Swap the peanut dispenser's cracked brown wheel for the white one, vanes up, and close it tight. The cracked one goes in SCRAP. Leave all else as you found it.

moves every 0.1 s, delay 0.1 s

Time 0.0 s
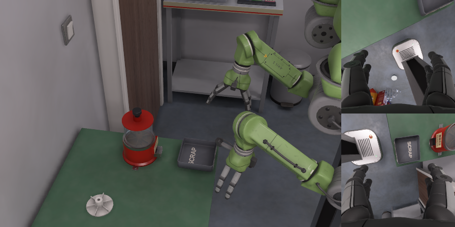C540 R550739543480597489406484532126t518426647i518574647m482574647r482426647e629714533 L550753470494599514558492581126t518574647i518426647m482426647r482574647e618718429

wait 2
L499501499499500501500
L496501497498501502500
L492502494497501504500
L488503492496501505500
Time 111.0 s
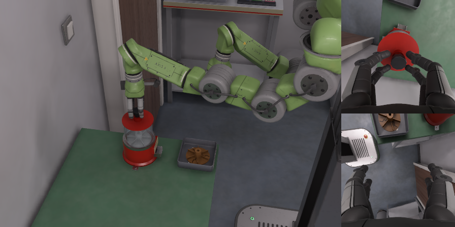C540 R539751582480597489406484531126t518426647i518574647m482574647r482426647e619724573 L466743540500600500515500401033t518524646i518475647m482475647r482525647e535687507

L501499499500441500500e500495500
L501499499500441501500
L501499499500442501500
L502499499500442500500
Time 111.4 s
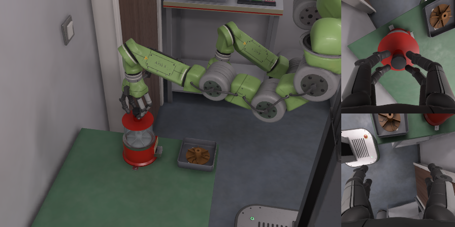C540 R538751582480597489406484531126t518426647i518574647m482574647r482426647e619724573 L466743540500600500591500459033t518524646i518475647m482475647r482525647e536683507

L501499499500441500500
L501499499500441500500
L501499499500441501500
L501499499500441501500
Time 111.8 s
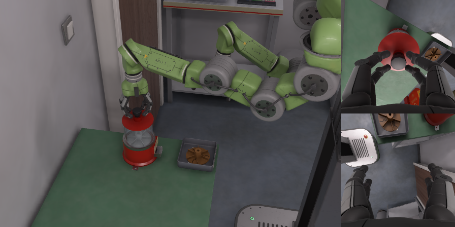C540 R539751582480597489406484531126t518426647i518574647m482574647r482426647e619724573 L465743540500600500593500536033t518524646i518475647m482475647r482525647e535678507

L502499499500442500500
L502499499501442500500
L501499499500445500500
L501500499500465500500
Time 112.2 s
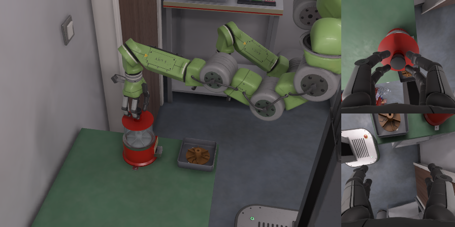C540 R539751582480597489406484531126t518426647i518574647m482574647r482426647e619724573 L466743540500600500531500595033t518524646i518475647m482475647r482525647e536677507

hold
hold
hold
L501499499500501500500t500498500i500503500m500503500r500497500
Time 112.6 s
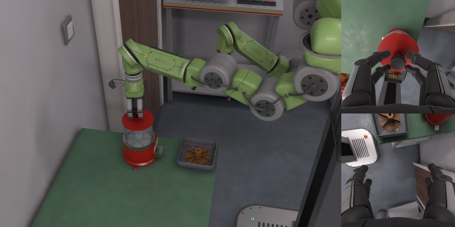C540 R539751582480597489406484531126t518426647i518574647m482574647r482426647e619724573 L465743540500600500501500600033t518524646i518475647m482475647r482525647e535677507

L501499499500502500500t500496500i500505500m500505500r500495500
L501499499500503500500t500496500i500505500r500495500
L502499499500503500500t500496500i500505500m500505500r500495500
L502499500500503500500t500496500i500505500m500505500r500495500
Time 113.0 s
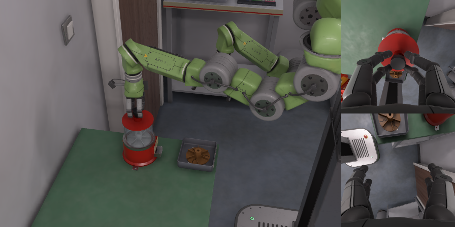C540 R539751582480597489406484531126t518426647i518574647m482574647r482426647e619724573 L465743540500600500504500600024t518520646i518480647m482479646r482520647e535677507

L502499500500503500500t500496500i500505500m500505500r500495500
L501499499500503501500t500496500i500505500m500505500r500495500
L501499499500504501500t500496501i500501500m500500499r500495500
L501499499500511500500t500501500i500502499m500502499r500498499
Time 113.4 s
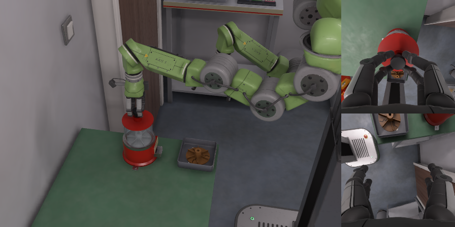C540 R539751582480597489406484531126t518426647i518574647m482574647r482426647e619724573 L466743540500600500509500600015t518516647i518484647m482483647r482516647e536677507

L501500499500522500500t500494497i500512495m500511496r500489495
L501500499500537500500t500489494i500520491m500519492r500481491
L501499499500550500500t500488495i500519492m500519493r500480492
L501499499500556500500i500519492m500519492r500480491
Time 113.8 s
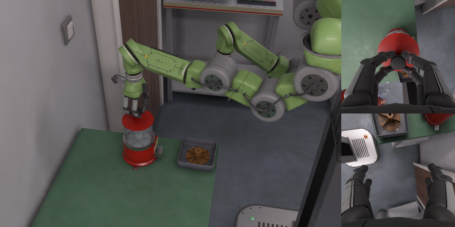C540 R538751582480597489406484531126t518426647i518574647m482574647r482426647e619724573 L466743540500600500559500581010t519513645i518487646m482486646r482515646e536680507

L501499500500557500500t500487495i500521491m500521491r500477490
L501499500500557500500t499486494i500523489m500523489r500475488
L501499499500557500500t499485493i500524488m500524488r500474487
L501499499500557500500t499486493
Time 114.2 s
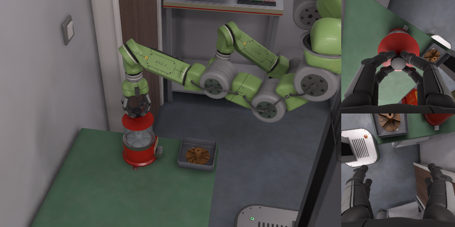C540 R539751582480597489406484531126t518426647i518574647m482574647r482426647e619724573 L466743540500600500598500519008t519512645i518488646m482486646r482515646e536683507

L501499499500557500500
L501498499500557500500
L501498499500557500500
L501499499500557500500
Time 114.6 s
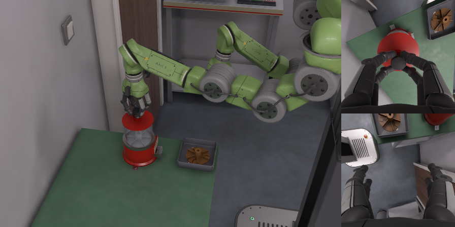C540 R539751582480597489406484531126t518426647i518574647m482574647r482426647e619724573 L466743540500600500578500437008t519512645i518488646m482487646r482515646e535687507

L500499499500557500500
L500498499500557500500
L500498499500557500500
L500499499500558500500
